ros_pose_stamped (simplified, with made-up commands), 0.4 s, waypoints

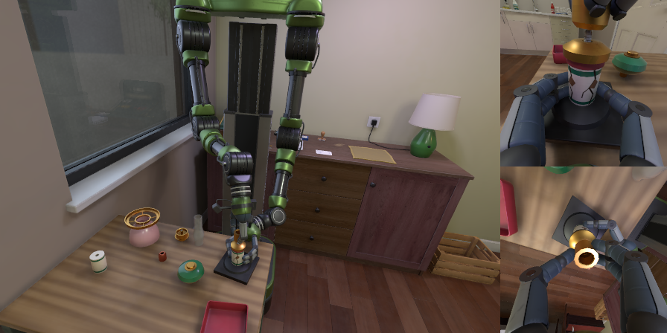R 553 84 895, -6 -3 -100, -91 -41 7, 21, tips 0 -19 144, 12 19 146, -12 20 146. L 548 83 801, 97 -18 -16, -18 -98 -1, 33, tips 0 24 144, 12 -26 146, -12 -26 146. Base. Camera 1175 179 1420, -91 -11 -41, -14 99 6
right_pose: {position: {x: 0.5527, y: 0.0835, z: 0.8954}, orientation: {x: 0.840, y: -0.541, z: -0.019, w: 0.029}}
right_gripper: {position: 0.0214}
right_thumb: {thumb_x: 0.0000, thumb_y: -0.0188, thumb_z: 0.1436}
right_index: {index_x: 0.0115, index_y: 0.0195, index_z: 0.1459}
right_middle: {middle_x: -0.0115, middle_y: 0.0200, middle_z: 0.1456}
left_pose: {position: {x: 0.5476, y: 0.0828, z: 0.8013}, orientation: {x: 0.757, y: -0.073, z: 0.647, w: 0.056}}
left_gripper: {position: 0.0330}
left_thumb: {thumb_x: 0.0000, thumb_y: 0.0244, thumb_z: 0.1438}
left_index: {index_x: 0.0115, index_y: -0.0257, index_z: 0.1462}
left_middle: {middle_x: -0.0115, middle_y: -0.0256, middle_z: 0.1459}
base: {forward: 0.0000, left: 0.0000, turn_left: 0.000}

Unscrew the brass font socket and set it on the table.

right_pose: {position: {x: 0.5573, y: 0.0460, z: 0.9134}, orientation: {x: 0.785, y: -0.619, z: -0.026, w: 0.030}}
right_gripper: {position: 0.0069}
right_thumb: {thumb_x: 0.0000, thumb_y: 0.0142, thumb_z: 0.1241}
right_index: {index_x: 0.0115, index_y: -0.0094, index_z: 0.1322}
right_middle: {middle_x: -0.0115, middle_y: -0.0088, middle_z: 0.1327}
left_pose: {position: {x: 0.5380, y: 0.0853, z: 0.8087}, orientation: {x: 0.763, y: -0.072, z: 0.640, w: 0.057}}
left_gripper: {position: 0.0410}
left_thumb: {thumb_x: 0.0000, thumb_y: 0.0291, thumb_z: 0.1443}
left_index: {index_x: 0.0115, index_y: -0.0305, index_z: 0.1464}
left_middle: {middle_x: -0.0115, middle_y: -0.0304, middle_z: 0.1462}
base: {forward: 0.0001, left: 0.0000, turn_left: 0.000}
